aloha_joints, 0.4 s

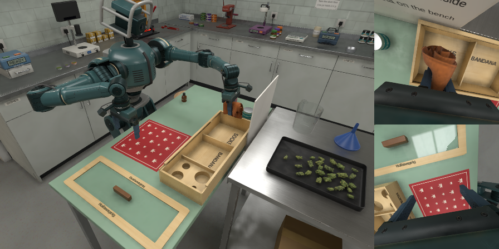R joints 134 82 -120 123 -78 98 -50, 338 -356 173, 0 0 -100, -100 -1 0, 110. L joints 92 8 -81 50 -100 93 41, 625 77 150, 13 1 -99, 1 -100 -1, 20. Torso joints 404. Base. Camera 982 -828 763, -46 66 -59, 82 57 0
[1.609, 0.148, -1.418, 0.865, -1.739, 1.618, 0.720, 0.18, 2.342, 1.430, -2.098, 2.152, -1.356, 1.715, -0.872, 1.00, 0.404, 0.000, 0.000, 0.000]

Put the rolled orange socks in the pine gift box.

[1.497, 0.145, -1.447, 0.877, -1.780, 1.487, 0.731, 0.10, 2.341, 1.431, -2.098, 2.152, -1.356, 1.715, -0.873, 1.00, 0.404, 0.000, 0.000, 0.000]
